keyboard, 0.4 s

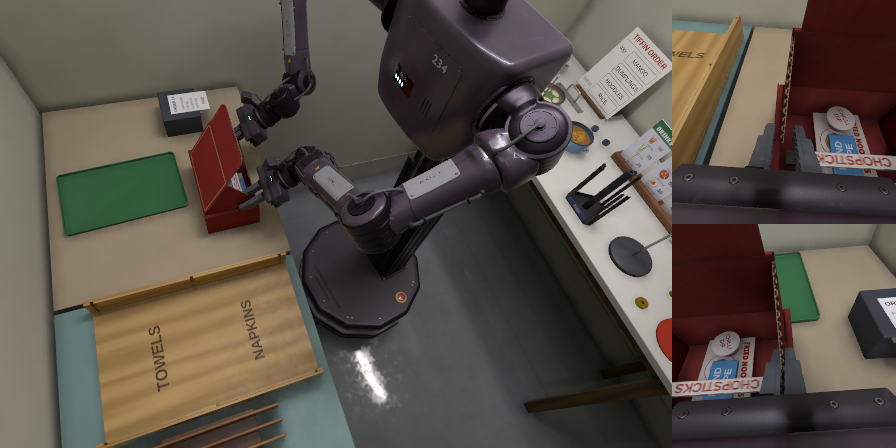R -175 964 767, -77 57 -28, -35 -1 94, 2. L -103 963 575, -77 57 -27, -32 1 95, 20. Base. Camera 1077, 13 87 48, 99 -15 0

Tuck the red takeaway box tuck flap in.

R> x2 L> d31 r48 w1 e7 l1 z8
